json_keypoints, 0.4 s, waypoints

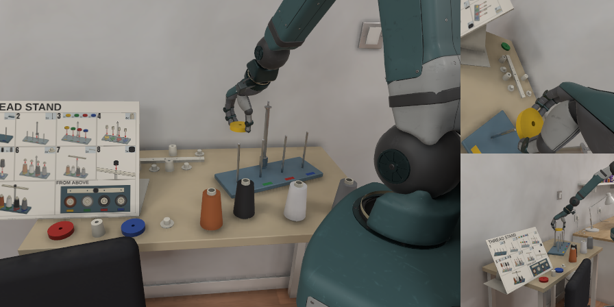R 512 -191 987, -3 -10 -99, 96 -28 0, 51, tips 15 12 124, 24 77 125, 6 77 125. Base. Camera 22 497 1309, 54 -72 -44, -79 -61 3
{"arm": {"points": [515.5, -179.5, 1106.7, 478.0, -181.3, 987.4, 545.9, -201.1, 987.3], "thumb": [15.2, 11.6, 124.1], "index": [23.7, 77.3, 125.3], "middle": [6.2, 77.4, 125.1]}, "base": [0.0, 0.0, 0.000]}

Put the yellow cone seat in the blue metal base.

{"arm": {"points": [515.7, -179.4, 1064.2, 486.1, -184.0, 944.7, 540.0, -199.7, 945.1], "thumb": [14.2, 19.6, 124.1], "index": [23.5, 73.5, 124.7], "middle": [6.2, 71.4, 124.1]}, "base": [-0.1, 0.0, 0.000]}
